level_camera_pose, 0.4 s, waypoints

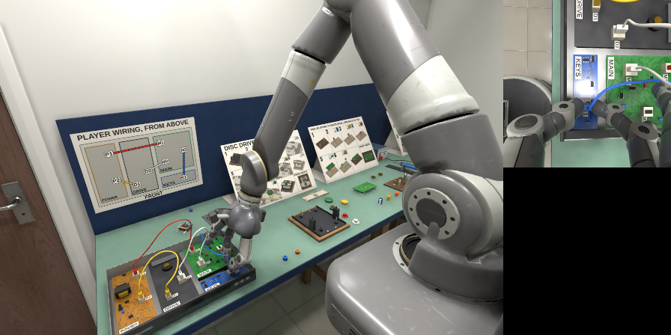R -82 486 542, -33 94 -11, -48 -6 88, 7, tips 0 -16 175, 30 95 177, 0 15 178, -30 94 176. Base. Camera 1380, -2 37 93, 100 5 0
R479621385467594489452494588007t500500500i500500500m500500500r500500500 B500500500

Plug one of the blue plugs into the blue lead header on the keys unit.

R479624385465593489452492587000t500520491m500469484
